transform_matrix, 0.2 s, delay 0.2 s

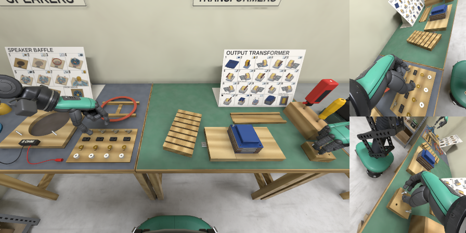R 366 -578 65, 1 0 -100, -1 100 0, 18, tips 15 31 125, 24 63 126, 6 64 125, -10 40 66, -22 39 60. L 401 264 165, -12 -12 -99, -71 70 1, 26, tips 15 -18 125, 15 -75 126, 6 -43 74, -10 -40 66, -22 -39 60. Base. Head 0 42. Camera 120 0 517, 68 0 -73, 0 -100 0
right matrix: -1.000 -0.008 0.007 0.366 -0.008 1.000 0.002 -0.578 -0.007 0.002 -1.000 0.065; gripper: 0.018; thumb: 0.015 0.031 0.125; index: 0.024 0.063 0.126; middle: 0.006 0.064 0.125; ring: -0.010 0.040 0.066; little: -0.022 0.039 0.060
left matrix: -0.693 -0.710 -0.123 0.401 -0.701 0.704 -0.115 0.264 0.169 0.006 -0.986 0.165; gripper: 0.026; thumb: 0.015 -0.018 0.125; index: 0.015 -0.075 0.126; middle: 0.006 -0.043 0.074; ring: -0.010 -0.040 0.066; little: -0.022 -0.039 0.060
base: 0.000 0.000 0.000
head: -0.003 0.733

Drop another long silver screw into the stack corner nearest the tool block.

right gripper: 0.003; thumb: 0.015 0.039 0.125; index: 0.023 0.054 0.126; middle: 0.006 0.056 0.125; little: -0.021 0.039 0.060
left matrix: -0.693 -0.710 -0.123 0.402 -0.701 0.704 -0.115 0.264 0.169 0.006 -0.986 0.165; little: -0.021 -0.039 0.060
